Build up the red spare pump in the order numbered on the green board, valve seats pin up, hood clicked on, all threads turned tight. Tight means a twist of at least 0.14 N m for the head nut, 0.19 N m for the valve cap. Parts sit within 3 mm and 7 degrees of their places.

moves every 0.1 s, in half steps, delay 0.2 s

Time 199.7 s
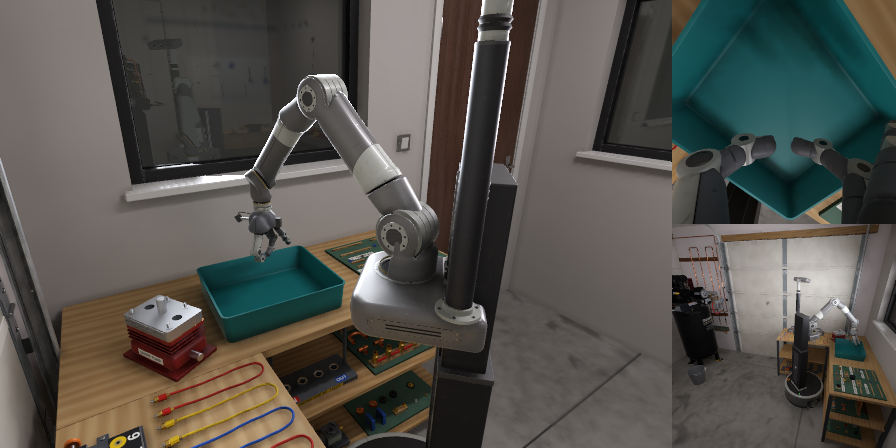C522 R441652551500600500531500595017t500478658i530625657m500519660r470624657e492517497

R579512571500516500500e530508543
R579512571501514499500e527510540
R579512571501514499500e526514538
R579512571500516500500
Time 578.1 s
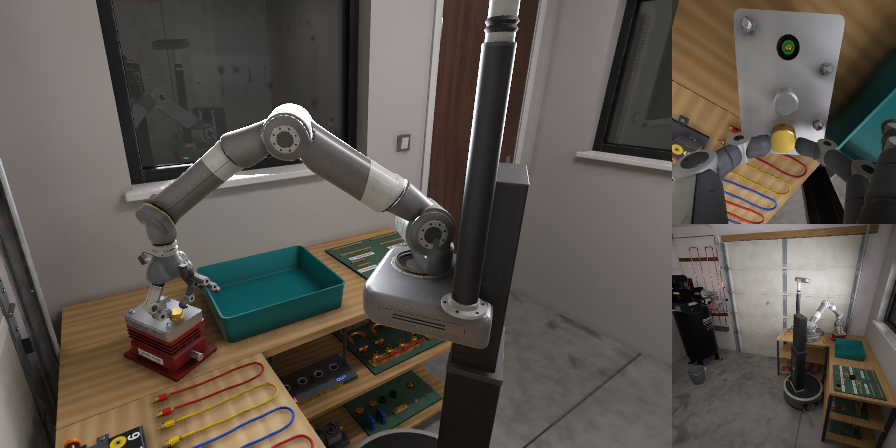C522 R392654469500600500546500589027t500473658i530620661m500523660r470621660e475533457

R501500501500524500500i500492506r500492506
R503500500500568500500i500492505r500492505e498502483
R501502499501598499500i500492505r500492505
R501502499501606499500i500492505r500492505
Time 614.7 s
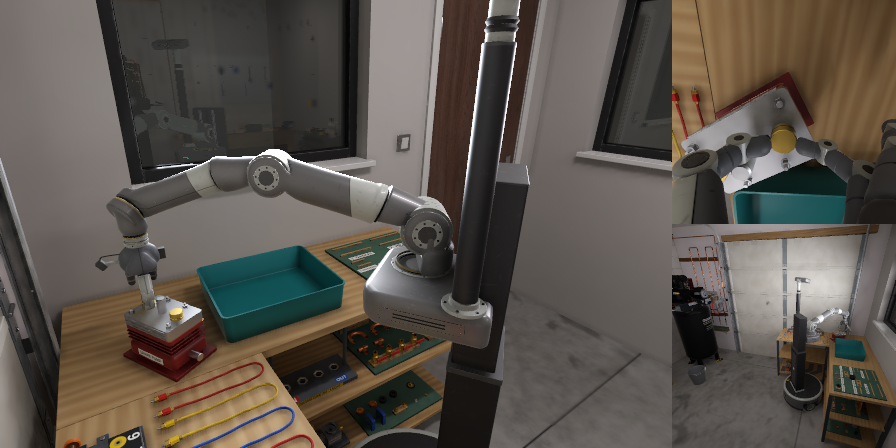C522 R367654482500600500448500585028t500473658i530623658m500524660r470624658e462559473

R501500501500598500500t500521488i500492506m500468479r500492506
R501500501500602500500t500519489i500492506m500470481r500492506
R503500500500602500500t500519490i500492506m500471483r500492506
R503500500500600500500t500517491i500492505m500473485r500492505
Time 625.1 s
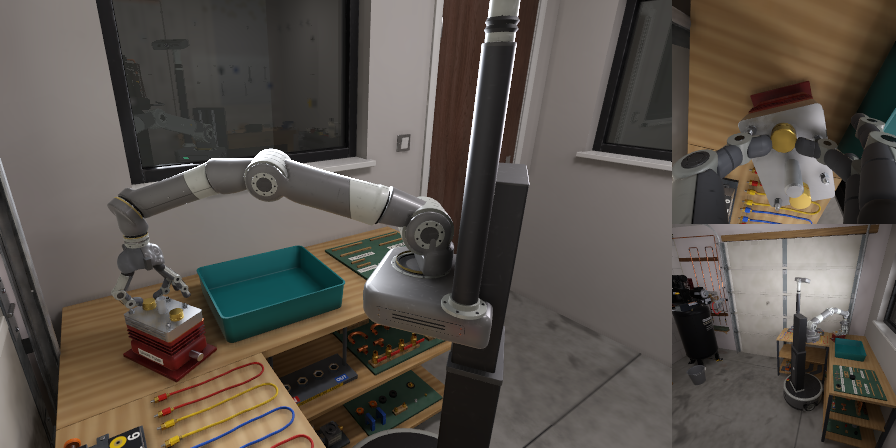C522 R367654482500600500570500571027t500473659i530595676m500524661r470596675e462559468

Rt500509496m500485493
Rt500499500i500501500m500500501r500501500
Rt500498500m500502500r500501499
Rt500497500m500504500
R500500500500500500500t500497500i500499500
Ri500503498r500504498
Rt500499500i500515492r500516492
R500500500500498500500t500501499i500519489m500500499r500520489
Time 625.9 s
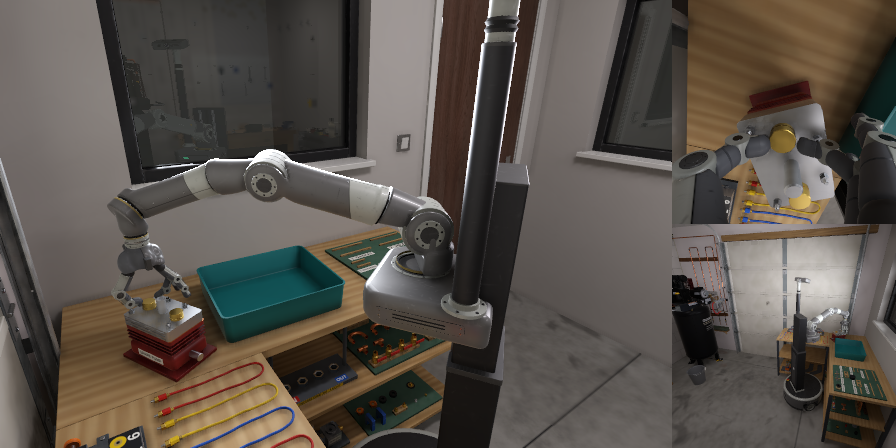C522 R367654482500600500570500571032t500471659i530596676m500526661r470596675e462560467

R500500500500470500500i500516490r500516490
R500500500500436500500i500512491r500512490
R500498500500418500500i500511491r500509492
R500498500500414500500i500509493r500507494
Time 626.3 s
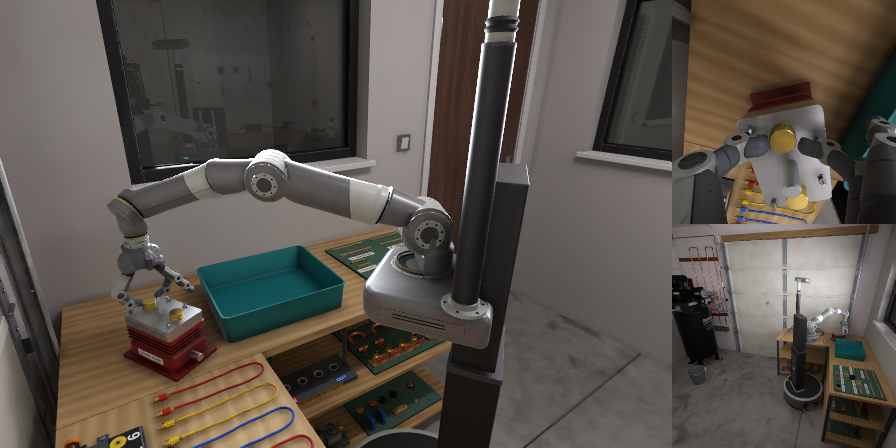C522 R367654482500600500557500582033t500471658i530614666m500527660r470616664e462560468

R500500500500416500500
R499500501500416500500
R499500501500416500500i500501499
R500500500499418499500t500502500m500498500r500501500
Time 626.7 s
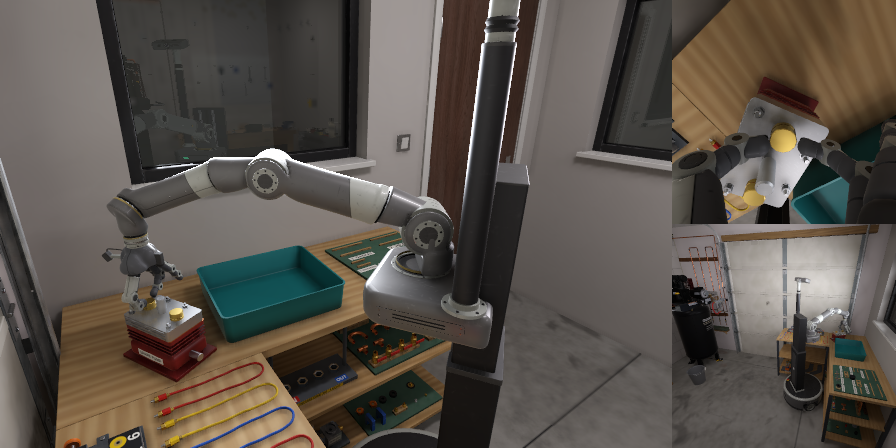C522 R367654482500600501503499600033t500471658i530624658m500527660r470624657e462559470

R500500500499444499500t500505500m500495500
R500500500499478501500
Rt500499500m500495500
R500500500500500500500t500501499m500496498
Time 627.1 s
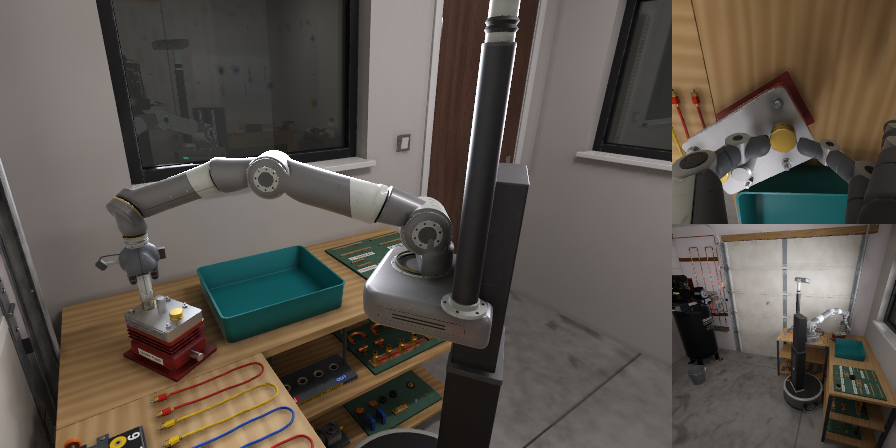C522 R367654482500600500449500586030t500472658i530624657m500525660r470625656e462560473

Rt500510494i500495504m500482490r500499501
Rt500520489i500493506m500470481r500495504
Rt500524486i500493506m500464475r500492507
Ri500492506r500491507
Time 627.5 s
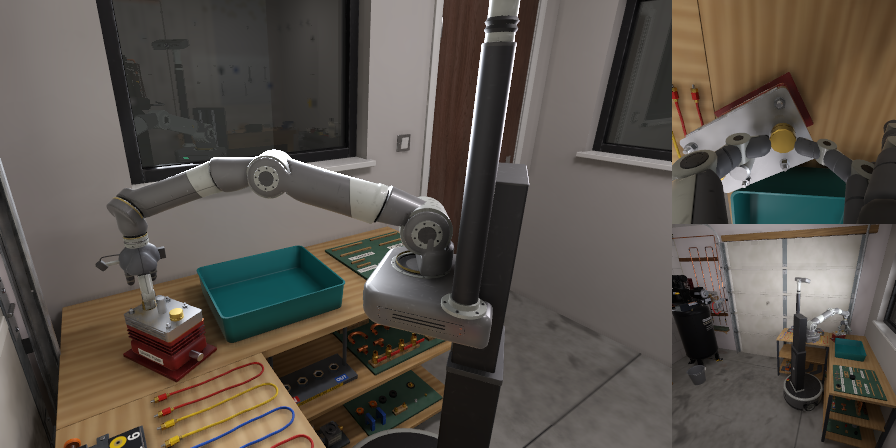C522 R367654482500600500447500585027t500472658i530624658m500523660r470623659e462560473

R500500500500502500500t500525486i500492506m500463474r500492506
R500500500500530500500i500492506r500492506
R501500501500566500500t500525485i500492505r500493505
R501500501501582499500i500492505m500462473
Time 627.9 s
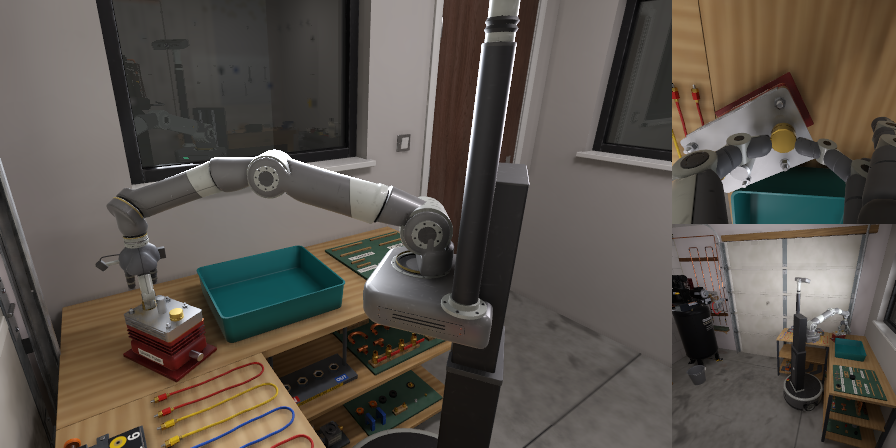C522 R367654482500600500447500585027t500473658i530614666m500523661r470613666e462560473

R500500500503586500500i500492504r500499501
R500500500501588501500t500524485i500492504m500463474
R503500500500588500500i500493504m500464475e500498494
R501500499500588500500t500523486i500493503m500465476
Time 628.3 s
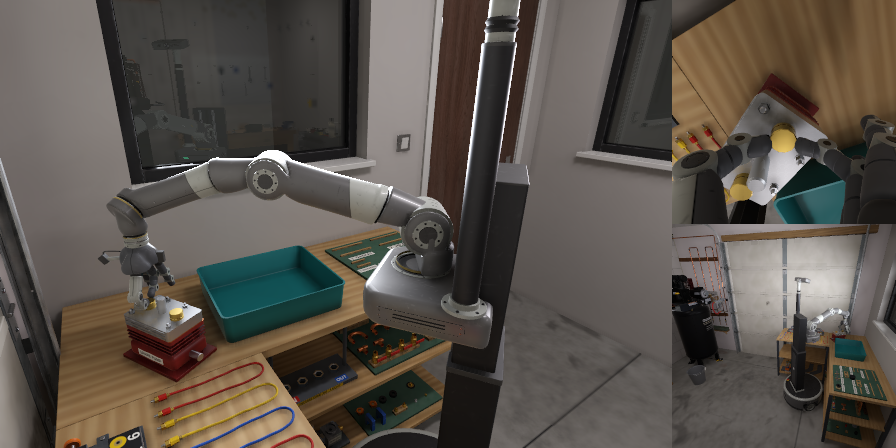C522 R367654482500600500499500600027t500473659i530604672m500523661r470607671e462560471

R500500500500586500500m500466477
R501500499500558500500m500466478
R500500500500524500500t500522487
Rm500467479
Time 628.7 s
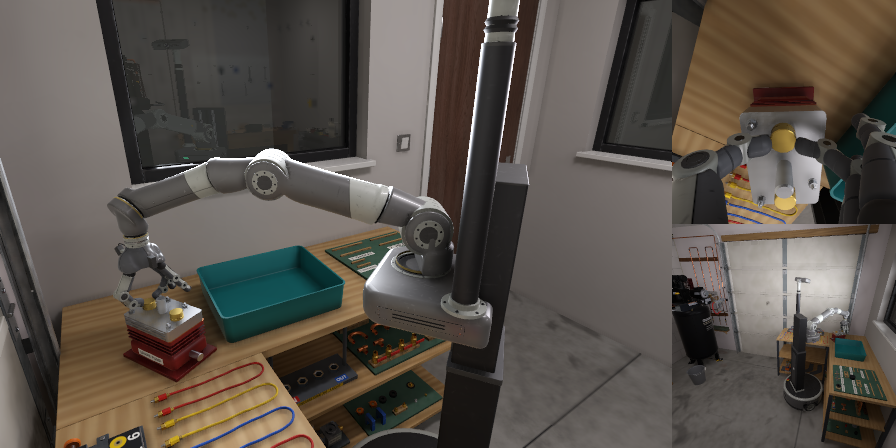C522 R367654482500600500560500580026t500473659i530595676m500523661r470607671e462559469

hold
Rt500519489m500472483r500501499
Rt500508496m500487494r500501500
Rt500499500m500500501
Rt500498500m500502500r500501499
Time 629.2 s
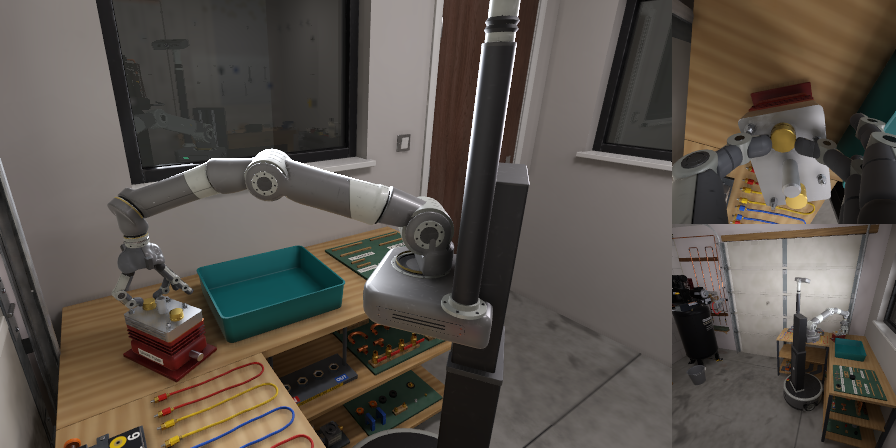C522 R367654482500600500567500575026t500473659i530595676m500523661r470606672e462559468

Rt500497500m500504500
Rt500495500m500505500r500499501
Rt500497500i500512494m500504500r500508495
Rt500499499i500517491r500513491
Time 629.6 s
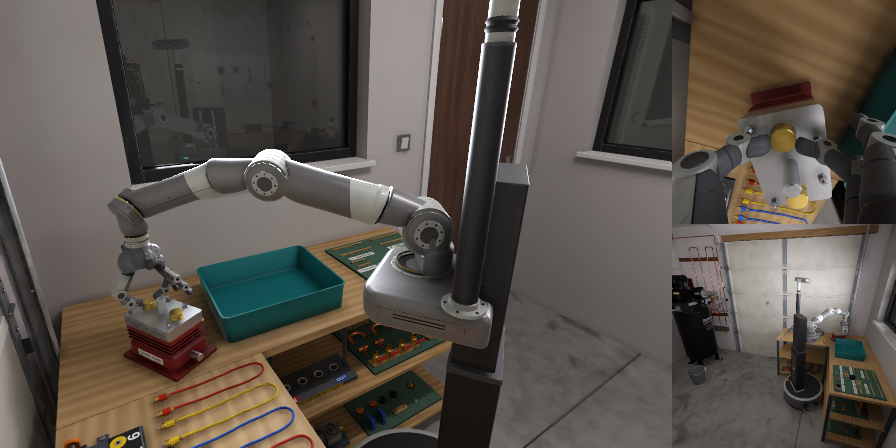C522 R367654482500600500568500574029t500472659i530595676m500524661r470606671e462560468

R501498501i500517490m500500499r500508494
R516484509t500501499i500516489r500505496
R534464520t500499500i500513490m500502500r500505496
R557458537t500498500i500510492m500503500r500506495
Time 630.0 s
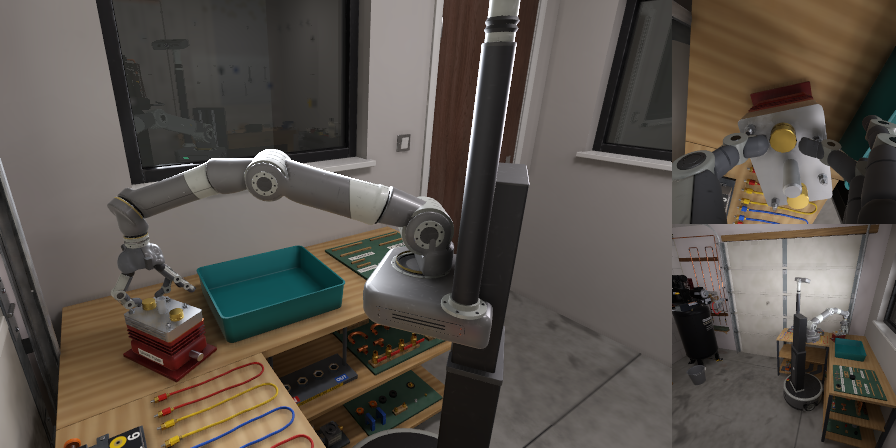C522 R367654482500600500568500573035t500469658i530609668m500528661r470615666e462559468

R578468551i500506495
R587480556t500496500m500504500r500505496
R590490556t500498500m500502500r500505496
R592498555t500494502i500501499m500505502r500505496
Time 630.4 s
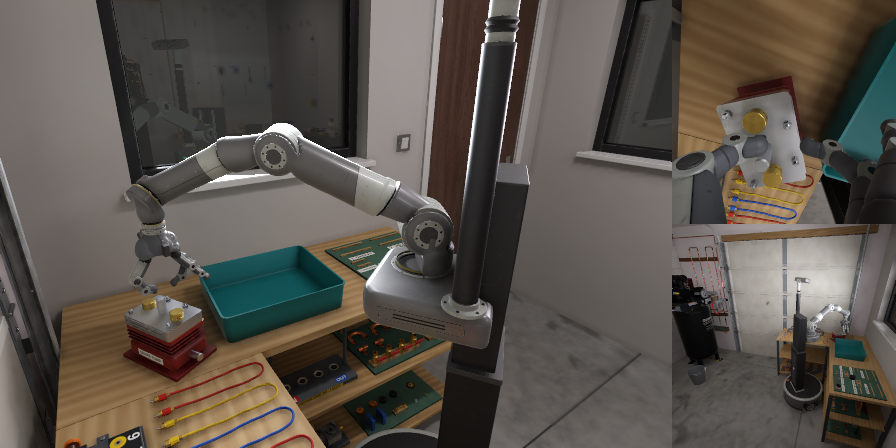C522 R379647490499600500568501573038t500468658i530623658m500530660r470617664e470542470

R590504556t500498500m500501500r500505495
R590508556t500495503m500505503
R590508556r500504496
R590508554m500503502
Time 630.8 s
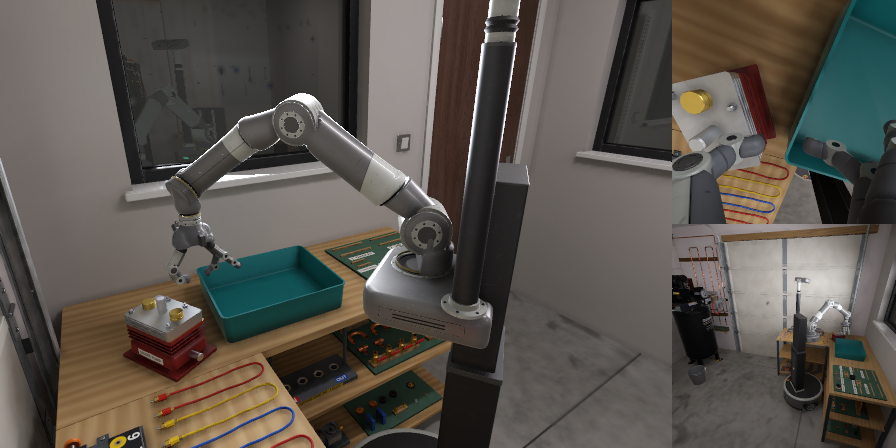C522 R399646503499600500568501573046t500464659i530624657m500534661r470621660e481527475

R590508554r500505496
R592508555501500499500t500499501r500505496
R592508552e541472528
R590508551r500501499
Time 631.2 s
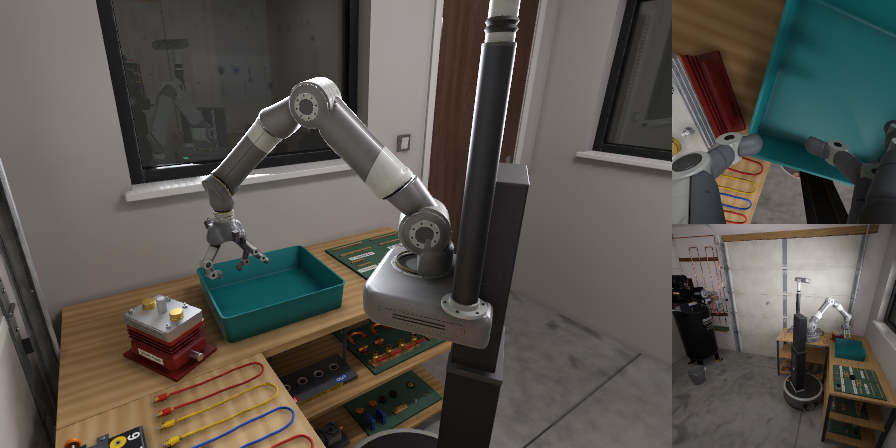C522 R420648515499600500568501573052t500461661i530624657m500537663r470622660e490518480

R592508552r500501499
R593508554
R592508552
R592508552
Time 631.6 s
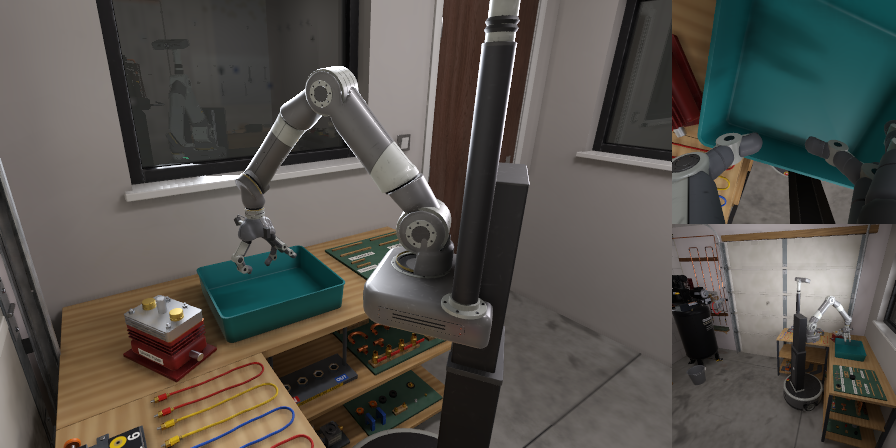C522 R440650527499600500568500574053t500461662i530624657m500537663r470623658e499512486

R593508551
R592508549
R592508549
R593508548
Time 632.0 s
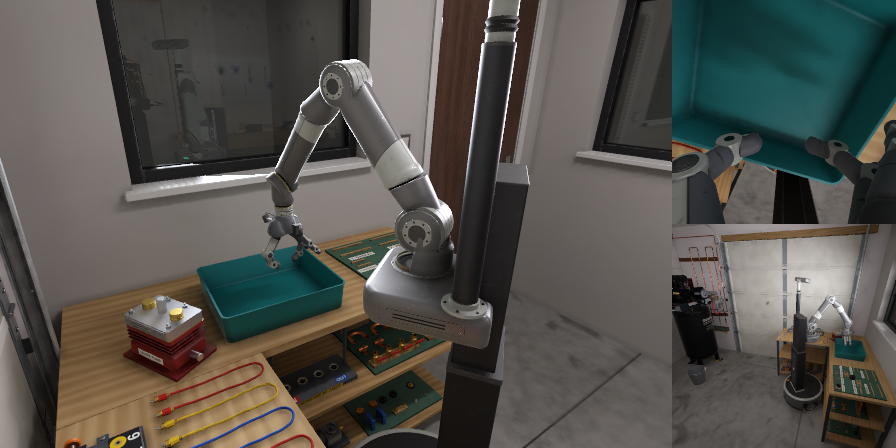C522 R461652539499600500568500574053t500461662i530624657m500537663r470623658e508509492

R592508549
R592508549
R595508550
R593508548
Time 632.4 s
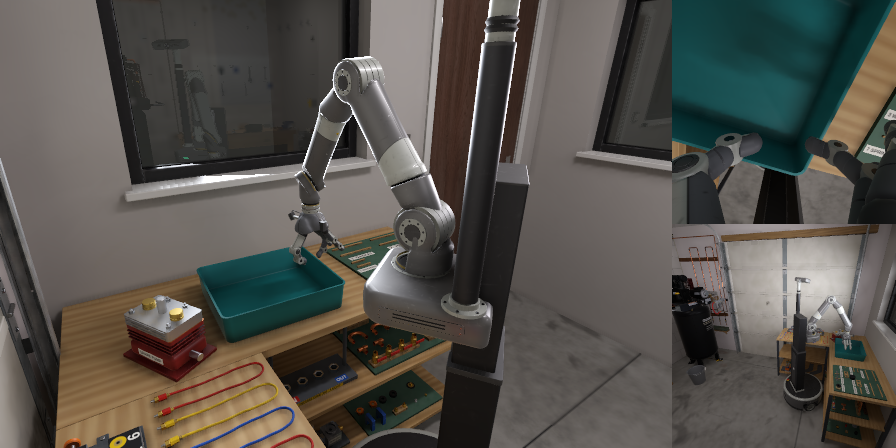C522 R482653550499600500568500574053t500461662i530624657m500537663r470623658e515507498

R595510547
R595510547500498500500
R595508547
R595506547e540506534
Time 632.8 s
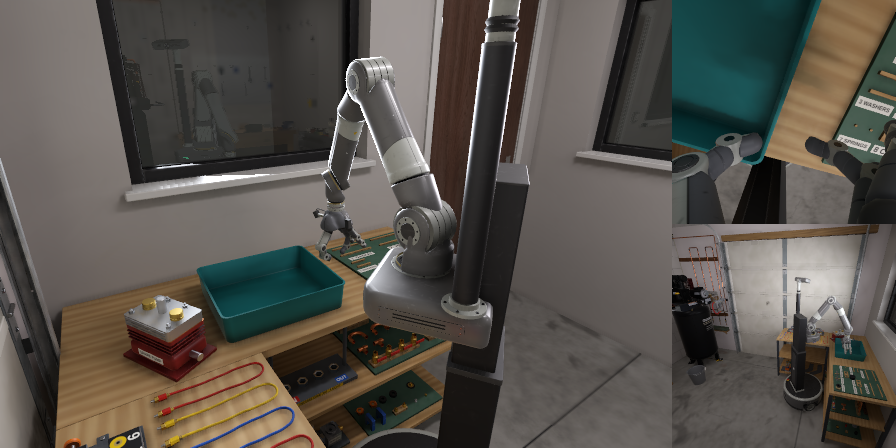C522 R503655561499600500568500574053t500461662i530624657m500537663r470623658e523507505

R594508545e542508535
R595508544e539510535
R596508545e538512533
R595508544e540516534
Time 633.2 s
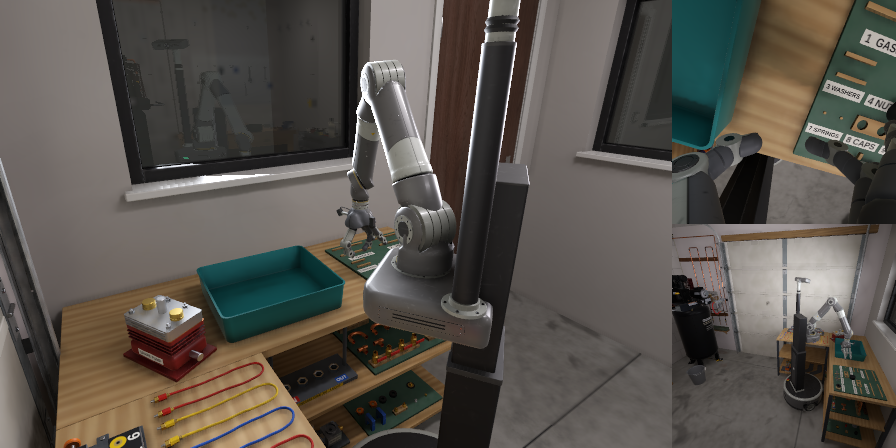C522 R524657572499600500567501574053t500461662i530624657m500537663r470623658e532509513

R595508544e543518534
R595508544501500499500e543518534
R597508543e543520534
R597508543e545522532
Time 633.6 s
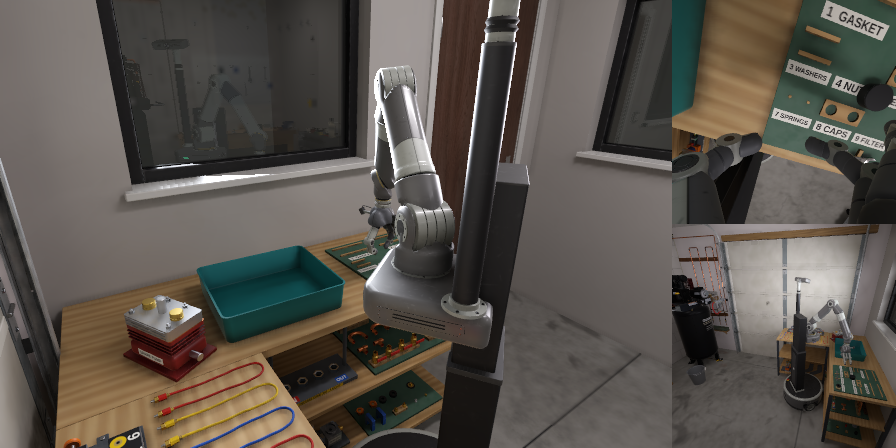C522 R545659582499600500567501574053t500461662i530624657m500537663r470623658e542512521

R597508543e546526531
R595508541e546528531
R595508541e548530530
R597508543
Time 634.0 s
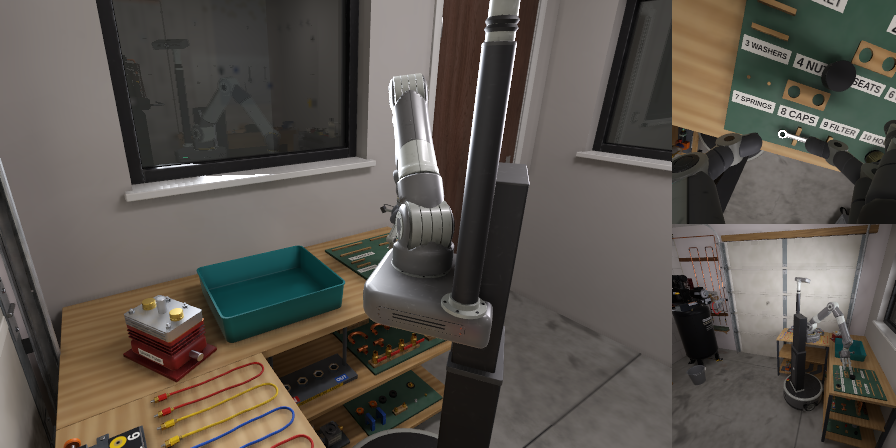C522 R567661592499600500567501574053t500461662i530624657m500537663r470623658e552518529

R598510541
R597508540
R597508540
R597508540
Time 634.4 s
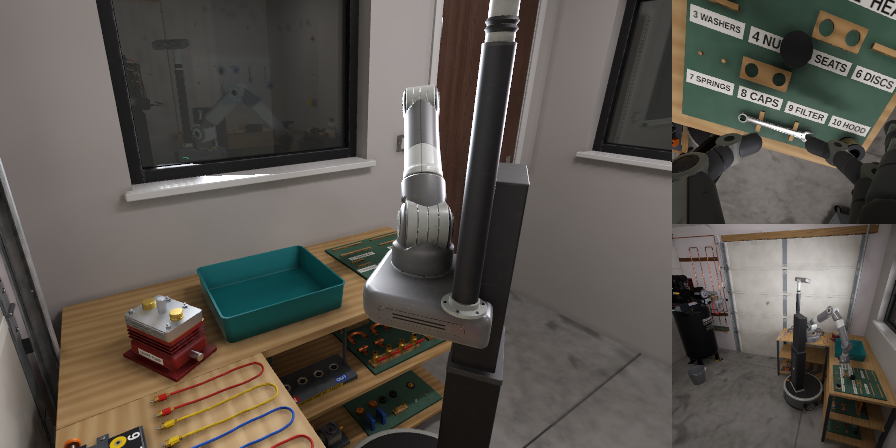C522 R589663602499600500567501574053t500461662i530624657m500537663r470623658e563525536

R597508540
R591508537
R580508533
R564506526
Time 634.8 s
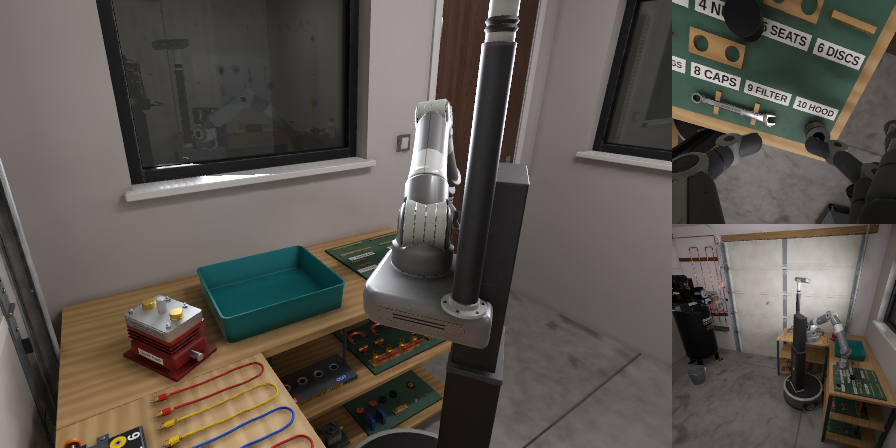C522 R611665611499600499567501574053t500461662i530624657m500537663r470623658e575536542

R547504517
R526500509
hold
hold
